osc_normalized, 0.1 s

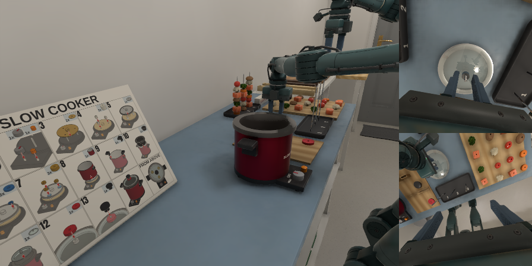R 415 -113 286, 0 0 -100, 0 -100 0, 110. L 567 12 43, 0 0 -100, -98 -19 0, 30. Base. Camera 73 949 399, 66 -64 -38, -71 -70 -4

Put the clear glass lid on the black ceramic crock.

[0.000, 0.000, 0.000, 0.000, 0.000, 0.000, -1.00, 0.001, 0.000, -0.006, 0.000, 0.000, 0.000, 0.46, 0.000, 0.000, 0.000]
